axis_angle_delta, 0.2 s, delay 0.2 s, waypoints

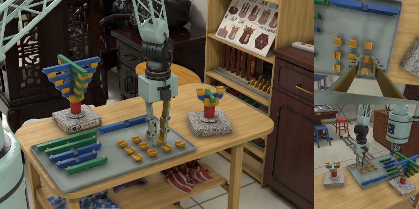R 727 348 43, 0 0 -100, 100 0 0, 27. Base. Camera -79 -1015 923, 46 78 -43, 86 -51 -1

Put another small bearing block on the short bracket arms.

position: 0.0 0.0 3.4; rotation: 0.23 -0.17 -0.96 0.7; gripper: 0.0
base: 0.0 0.0 0.0
